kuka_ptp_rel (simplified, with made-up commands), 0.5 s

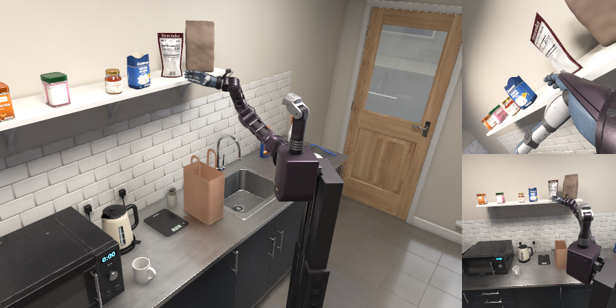R joints 110 64 -50 102 55 -62 117, 505 -283 855, 78 63 4, 61 -77 20, 81, tips 12 -27 94, 18 105 94, 3 106 95, -11 106 92, -24 98 78. Torso joints 933. Camera 497 1430 1316, -10 -89 -45, -100 9 4

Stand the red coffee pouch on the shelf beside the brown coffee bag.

PTP_REL {A1 -9.29, A2 -7.21, A3 -3.28, A4 0.57, A5 -0.21, A6 6.71, A7 -1.91}
SET_little({little_x -0.9, little_y 2.0, little_z -1.5})
